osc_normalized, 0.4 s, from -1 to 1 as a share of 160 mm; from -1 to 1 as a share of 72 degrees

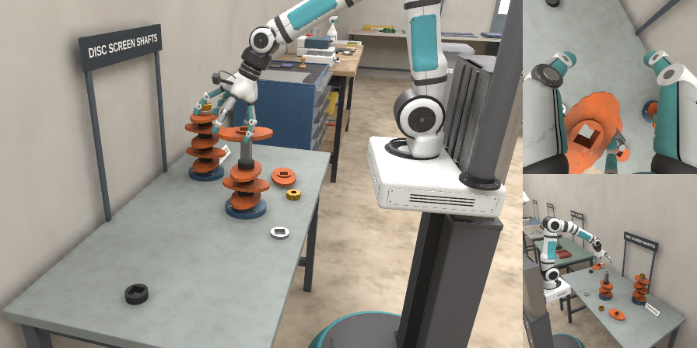R 585 5 333, 43 8 -90, -5 -99 -11, 151, tips 0 -83 147, 79 -26 146, 49 67 147, -47 71 146, -79 -30 146. Base. Camera 332 1154 703, 11 -91 -41, -99 -13 2

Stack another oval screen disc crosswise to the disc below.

[0.047, -0.556, 0.078, 0.018, -0.025, -0.208, -0.72, 0.000, 0.000, 0.000, 0.000, 0.000, 0.000, 0.000, 0.000, 0.000, -0.008, -0.017, -0.001, -0.001, 0.021, -0.001, 0.000, 0.000, 0.000]
